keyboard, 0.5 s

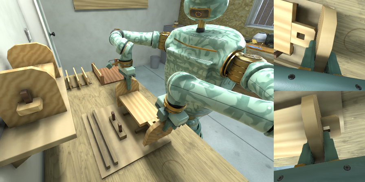R -50 403 637, 3 100 -7, -49 8 87, 16. L 103 405 362, -11 97 20, 47 23 -85, 16. Base. Camera 555, 0 56 83, 100 0 0

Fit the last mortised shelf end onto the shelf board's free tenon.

R> x16 L> a5 r5 w8 k4 l2 x15
